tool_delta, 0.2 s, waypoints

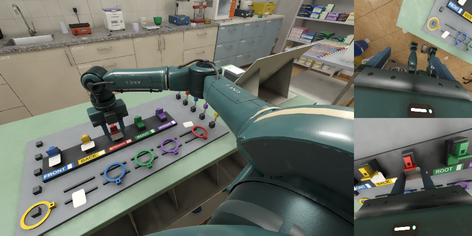R -220 407 395, 3 100 -5, 84 0 54, 40. L -378 180 18, 0 100 0, 73 0 68, 110. Base. Head -43 40. Camera 465, 0 64 77, 100 0 0

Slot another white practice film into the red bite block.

R502500504500501499461 L500500500 B500500500 E501500
